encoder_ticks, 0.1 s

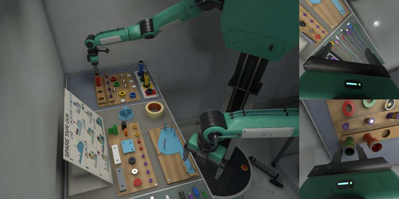R joints 0 53 31 37 44 -76 -18, 266 -893 94, 0 -1 -100, 65 76 -1, 46. L joints 72 16 -87 74 74 -83 59, 651 31 253, 0 0 -100, 0 100 0, 110. Torso joints 930. Base. Camera 1105 118 929, -62 -42 -66, -57 82 1
2050,2656,2402,2464,2553,1181,1848,46,2867,2225,1053,2888,2889,1104,2719,110,930,0,0,2048

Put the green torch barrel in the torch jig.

2053,2657,2400,2460,2553,1181,1847,30,2867,2224,1053,2888,2889,1104,2719,110,930,0,0,2048
